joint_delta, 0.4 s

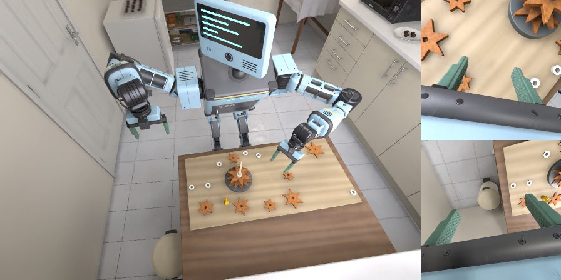R joints 28 126 28 101 131 -102 25, 392 -407 1152, 0 0 -100, 0 100 0, 110. L joints 113 57 -86 125 -100 59 8, 477 148 865, 25 -46 -85, -87 -50 1, 74. Torso joints 342. Base. Camera 899 -219 1769, -57 4 -82, 14 99 -5

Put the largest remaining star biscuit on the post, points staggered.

L491642502510562518388500 B500500500
